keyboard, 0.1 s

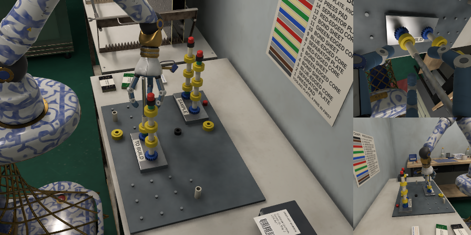R -66 745 891, -4 89 -46, -8 -46 -88, 60, tips 0 -41 147, 32 19 147, -31 18 147. Base. Camera 913, 3 67 74, 100 -4 0

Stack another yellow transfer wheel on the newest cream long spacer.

> d13 r14 w5 i3 e2 l1 z4 thumb 0 2 0
